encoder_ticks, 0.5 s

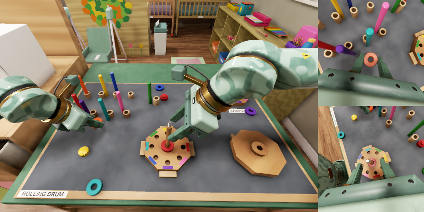R joints 116 42 -97 130 -103 65 -11, 408 -40 135, 8 49 -87, 99 -15 1, 52. L joints 95 68 -89 132 -132 73 12, 478 212 70, 40 -29 -87, -60 -80 0, 39. Torso joints 226. Base. Head 0 46. Camera 196 1 440, 69 0 -73, 0 -100 0
3370,2524,942,3528,874,2784,1928,52,3133,2822,1041,3555,548,2876,2183,39,226,0,0,2048,2048,2576

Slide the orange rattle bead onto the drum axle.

3450,2744,951,3567,930,2874,1878,52,3279,2681,1097,3588,623,3030,2238,0,226,0,0,2048,2048,2577
